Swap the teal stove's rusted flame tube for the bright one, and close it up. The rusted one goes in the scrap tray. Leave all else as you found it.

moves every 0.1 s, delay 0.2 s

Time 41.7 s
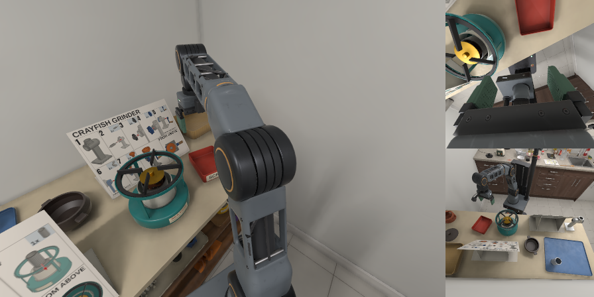C538 R480576375500600500586500551094e511545298 E469538

hold
E510501
E535505
E567510
E593514
E603515
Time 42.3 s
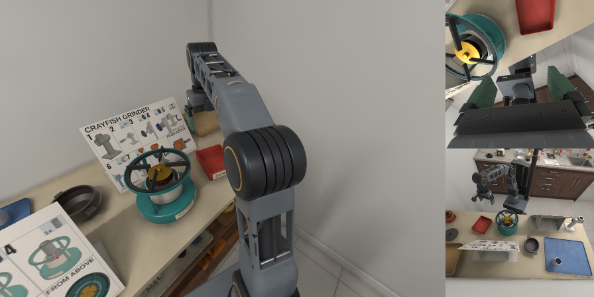C539 R492576376500600500590500544094e516545297 E474539

E593513
E565509
hold
hold
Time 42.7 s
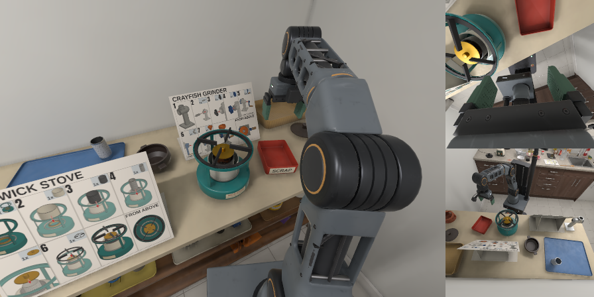C542 R553574367500600500600500504094e543544285 E498542

hold
hold
hold
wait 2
R500498500
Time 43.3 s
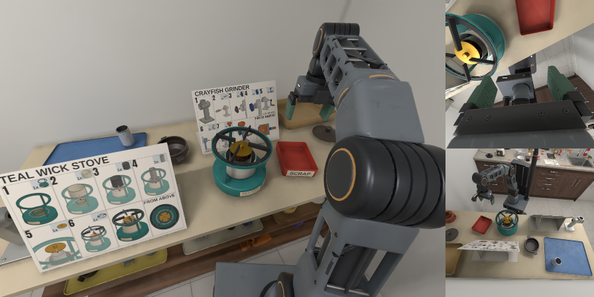C543 R564574362500600500600500496094e547544281 E502543

R500493500e500493500
R500486500e500485500
R500480500e500480500
R500476500e500480501
R500475500e500481501
